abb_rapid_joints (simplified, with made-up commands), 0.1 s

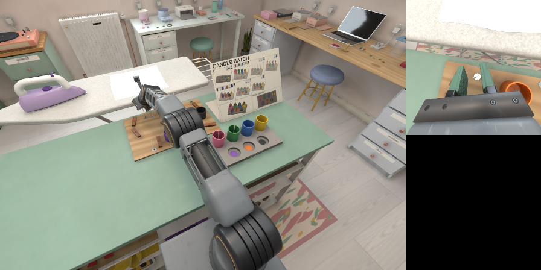R joints -4 67 44 23 26 148, 814 88 98, 68 23 -70, 32 -95 1, 28. Torso joints 461. Base. Head -26 48. Camera 11 132 687, 60 -29 -74, -44 -90 0
MoveAbsJ [-4.2,66.8,44.1,23.4,26.5,148.2], v10, fine, tool0;
g_MoveTo 28.1;
Set_torso [460.6];
Set_base [0.0,0.0,0.0];
Set_head [-26.0,48.0];

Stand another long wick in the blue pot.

MoveAbsJ [-4.2,66.6,44.3,23.4,26.4,148.1], v10, fine, tool0;
g_MoveTo 0.1;
